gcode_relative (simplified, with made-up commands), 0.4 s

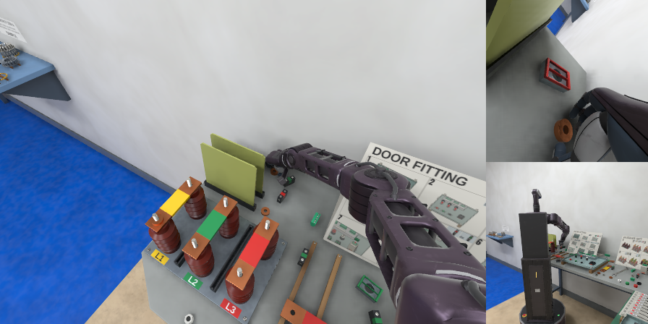R 636 -205 2, 12 -17 -98, 82 57 0, 24, tips 14 14 91, 13 65 91, 5 36 62, -8 34 55, -18 33 50. Base. Head -9 49. Camera 129 -14 661, 65 -10 -75, -15 -99 0

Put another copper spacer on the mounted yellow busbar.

G91 G1 X-0.1 Y0.0 Z-0.8 A0.0 B0.0 C0.0 S18.7
M100 (thumb) -0.1 4.9 0.0
M100 (index) 0.0 -5.0 1.1
